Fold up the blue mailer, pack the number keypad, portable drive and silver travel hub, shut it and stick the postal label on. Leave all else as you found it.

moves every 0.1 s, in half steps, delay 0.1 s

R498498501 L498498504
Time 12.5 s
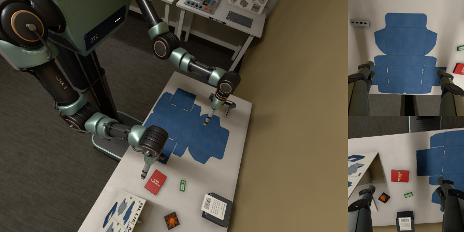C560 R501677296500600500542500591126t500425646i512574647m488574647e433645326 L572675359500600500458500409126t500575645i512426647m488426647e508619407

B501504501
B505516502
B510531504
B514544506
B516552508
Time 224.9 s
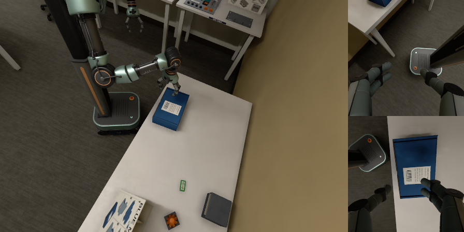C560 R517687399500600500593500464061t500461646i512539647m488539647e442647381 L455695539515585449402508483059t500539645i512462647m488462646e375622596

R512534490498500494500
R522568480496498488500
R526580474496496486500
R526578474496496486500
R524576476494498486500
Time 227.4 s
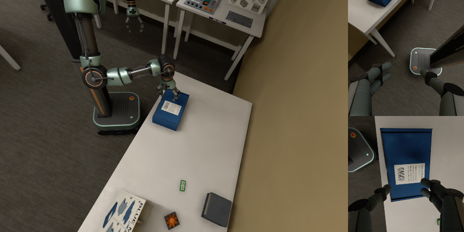C560 R518692394515599495593484467062t500460646i512539647m488539647e434645375 L455695539515585449402508483059t500539645i512462647m488462646e375622596

R492480502
hold
hold
R500504500
R502508498
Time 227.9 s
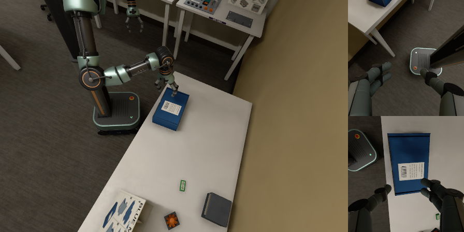C560 R516685395514599495593485467062t500460646i512539647m488539647e434641371 L455695539515585449402508483059t500539645i512462647m488462646e375622596

R502510498
R502510498
R502510498
R502508498
R502508498
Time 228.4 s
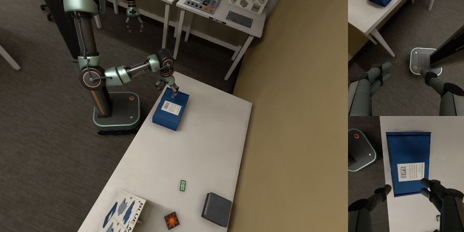C560 R517688395514599495593485467062t500460646i512539647m488539647e434643373 L455695539515585449402508483059t500539645i512462647m488462646e375622596

R502510500
R502510500
R504508498
R504508498
R502510498
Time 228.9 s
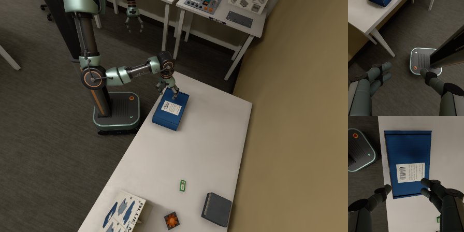C560 R518691394514599495593485467062t500460646i512539647m488539647e434644375 L455695539515585449402508483059t500539645i512462647m488462646e375622596

R500510498
R502508498
R502508500
R502510500
R502510498
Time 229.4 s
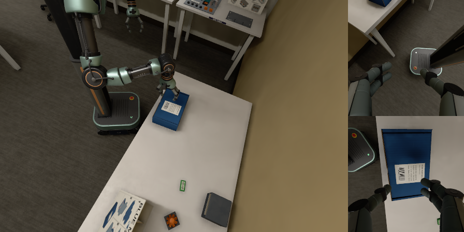C560 R519694394514599495593485467062t500460646i512539647m488539647e434646377 L455695539515585449402508483059t500539645i512462647m488462646e375622596

R502508498
R502508498
R502510498
R502510498
R502508498
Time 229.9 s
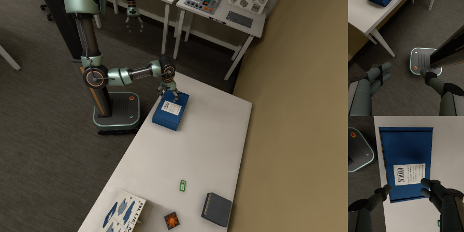C560 R520697394514599495593485467062t500460646i512539647m488539647e435647379 L455695539515585449402508483059t500539645i512462647m488462646e375622596

R502508498
R502508500
R502508500
R502508498
R502510498
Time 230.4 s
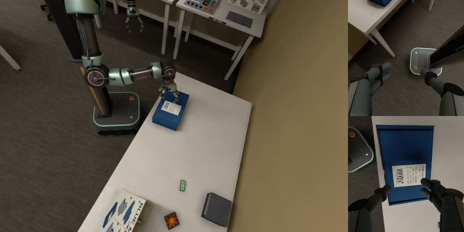C560 R521700393514599495593485467062t500460646i512539647m488539647e435648380 L455695539515585449402508483059t500539645i512462647m488462646e375622596

R502510498
R502508498
R502508498
R502510498
R502510500
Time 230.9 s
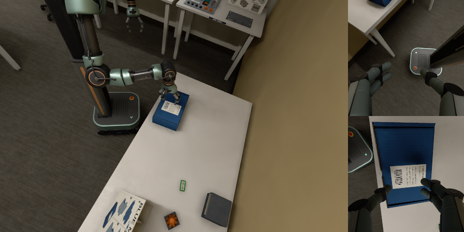C560 R522703393514599495593485467062t500460646i512539647m488539647e436648382 L455695539515585449402508483059t500539645i512462647m488462646e375622596

R502508500
R502508498
R502510498
R502510498
R502508498
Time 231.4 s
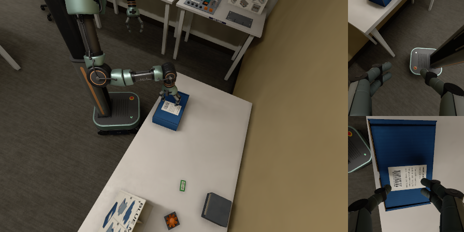C560 R523705393514599495593485467062t500460646i512539647m488539647e436649383 L455695539515585449402508483059t500539645i512462647m488462646e375622596

R502508498
R502508498
R502508498
R502510498
R502510500
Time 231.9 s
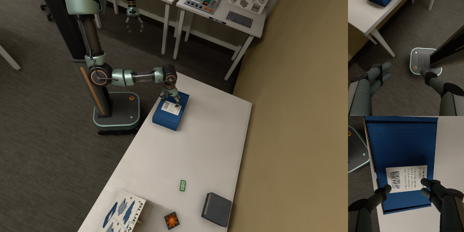C560 R524708392514599495593485467062t500460646i512539647m488539647e437650385 L455695539515585449402508483059t500539645i512462647m488462646e375622596

R502508500
R502508498
R502510498
R502510498
R500508498
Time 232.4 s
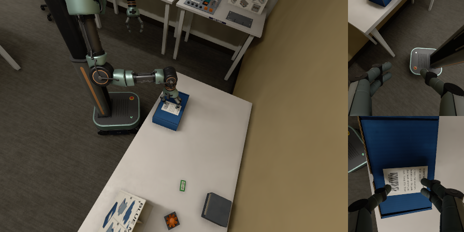C560 R525711392514599495593485467062t500460646i512539647m488539647e438651386 L455695539515585449402508483059t500539645i512462647m488462646e375622596

R502508498
R502508498
R502508498
R502508498
R500502500
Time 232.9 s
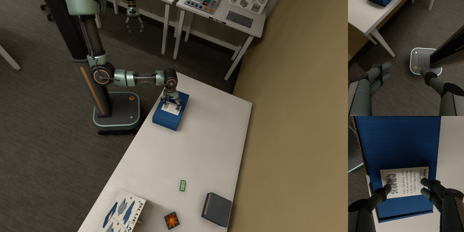C560 R526714392514599495593485467062t500460646i512539647m488539647e439651388 L455695539515585449402508483059t500539645i512462647m488462646e375622596

R488466504
R472428508
R464408511
R462406511
R464406511
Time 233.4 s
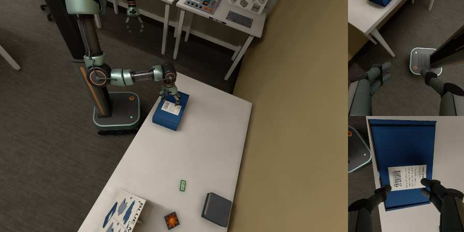C560 R522702393515599495593484467062t500460646i512539647m488539647e435648381 L455695539515585449402508483059t500539645i512462647m488462646e375622596

R468414510
R480448506
hold
hold
R500498500
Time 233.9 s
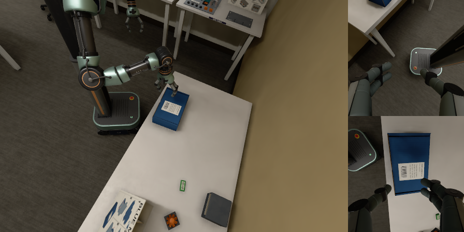C560 R516685395514599495593485467062t500460646i512539647m488539647e434641371 L455695539515585449402508483059t500539645i512462647m488462646e375622596

hold
hold
hold
hold
hold
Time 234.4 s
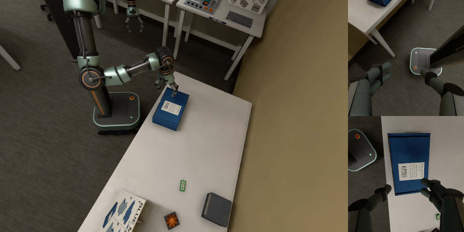C560 R516685395514599495593485467062t500460646i512539647m488539647e434641371 L455695539515585449402508483059t500539645i512462647m488462646e375622596

hold
hold
hold
hold
hold
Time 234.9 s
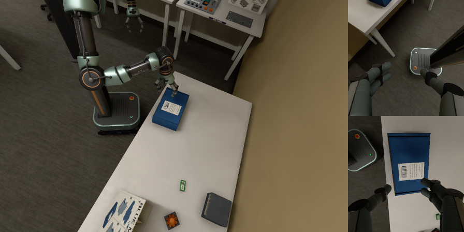C560 R516685395514599495593485467062t500460646i512539647m488539647e434641371 L455695539515585449402508483059t500539645i512462647m488462646e375622596

done
